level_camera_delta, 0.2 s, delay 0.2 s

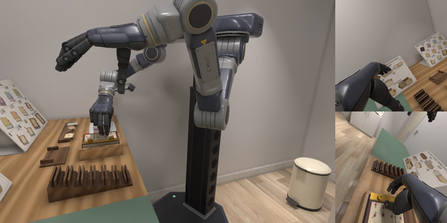R -237 268 702, 0 100 -10, 3 -10 -99, 24, tips 15 27 124, 23 66 125, 6 66 125, -10 40 66, -21 39 60. L -152 33 404, -47 87 17, 88 44 16, 96, tips 15 12 123, 21 -106 124, 4 -106 125, -13 -107 122, -28 -104 102. Base. Camera 371, 0 25 97, 100 -2 0

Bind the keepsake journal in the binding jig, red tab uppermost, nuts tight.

R467500489500451500499t500499500i500500500m500500500r500500500l499500500 L500500500 B500500500
